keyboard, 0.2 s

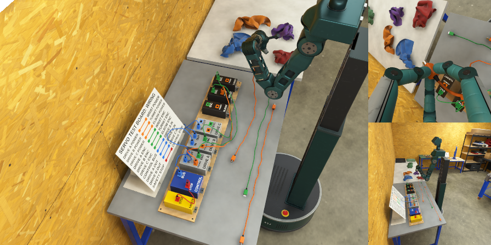R 348 1190 1439, 28 80 53, -40 60 -70, 9, tips 0 -7 147, 14 8 150, -14 8 150. Base. Camera 1556, -4 78 62, 100 5 0

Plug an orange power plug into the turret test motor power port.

> a33 f25 s5 k8 q8 j5 z9 index 1 0 0 middle 1 1 -1
